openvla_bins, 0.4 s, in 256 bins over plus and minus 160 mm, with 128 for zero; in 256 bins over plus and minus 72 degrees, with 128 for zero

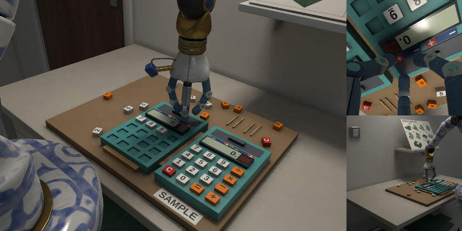R 32 -12 697, -5 84 53, 15 -52 84, 29, tips 0 -23 147, 20 11 147, -19 11 147. Base. Camera 1252, 5 -84 -55

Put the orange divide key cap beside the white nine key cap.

167 109 170 130 83 99 53 128 128 128 128 128 128 128 128 128 128 128 128
